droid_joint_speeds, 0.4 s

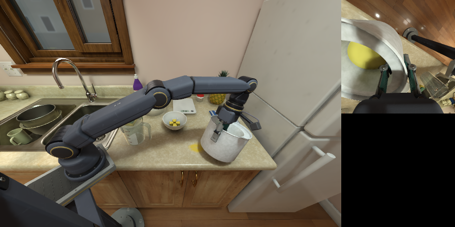R joints 32 61 -3 34 -5 101 -113, 543 -308 140, -30 5 -95, -94 17 30, 25. Camera 172 -399 511, 57 56 -60, 71 -71 0

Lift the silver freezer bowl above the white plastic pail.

[0.00, -0.07, 0.00, 0.03, 0.00, 0.04, -0.01, 0.99]
